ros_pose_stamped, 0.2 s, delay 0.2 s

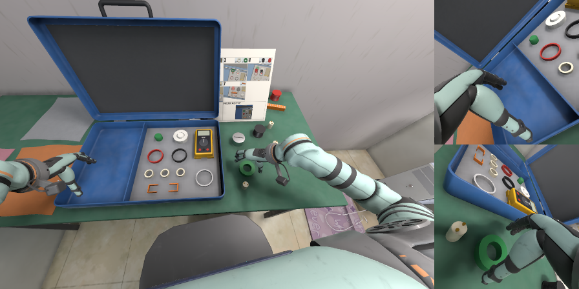R 344 -192 823, 0 0 -100, 65 76 0, 81, tips 12 -8 104, 18 87 105, 3 87 105. L 360 308 919, -10 0 -99, -99 1 10, 81, tips 13 10 103, 18 -89 104, 3 -89 105. Base. Head -12 49. Camera 148 -15 1324, 52 -13 -84, -20 -98 3
right_pose: {position: {x: 0.3443, y: -0.1916, z: 0.8228}, orientation: {x: -0.349, y: -0.937, z: -0.001, w: 0.002}}
right_gripper: {position: 0.0806}
right_thumb: {thumb_x: 0.0122, thumb_y: -0.0082, thumb_z: 0.1036}
right_index: {index_x: 0.0178, index_y: 0.0874, index_z: 0.1046}
right_middle: {middle_x: 0.0033, middle_y: 0.0874, middle_z: 0.1052}
left_pose: {position: {x: 0.3598, y: 0.3080, z: 0.9188}, orientation: {x: 0.701, y: -0.711, z: -0.035, w: 0.036}}
left_gripper: {position: 0.0806}
left_thumb: {thumb_x: 0.0127, thumb_y: 0.0103, thumb_z: 0.1033}
left_index: {index_x: 0.0178, index_y: -0.0890, index_z: 0.1043}
left_middle: {middle_x: 0.0034, middle_y: -0.0895, middle_z: 0.1053}
base: {forward: 0.0000, left: 0.0000, turn_left: 0.000}
head: {pan: -0.202, tilt: 0.851}

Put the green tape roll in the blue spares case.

right_pose: {position: {x: 0.3437, y: -0.1907, z: 0.7962}, orientation: {x: -0.353, y: -0.935, z: -0.001, w: -0.002}}
right_thumb: {thumb_x: 0.0123, thumb_y: -0.0084, thumb_z: 0.1035}
right_index: {index_x: 0.0177, index_y: 0.0876, index_z: 0.1045}
right_middle: {middle_x: 0.0034, middle_y: 0.0876, middle_z: 0.1052}
base: {forward: -0.0001, left: 0.0001, turn_left: 0.000}
